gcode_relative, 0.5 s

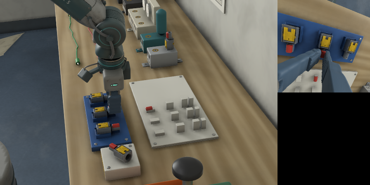R 431 160 42, -4 19 -98, -13 97 19, 9. Base. Camera 525 -847 681, -2 86 -51, 100 0 -5

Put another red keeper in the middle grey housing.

G91 G1 X0.0 Y-0.6 Z-3.4 A0.0 B0.0 C0.0 S8.2
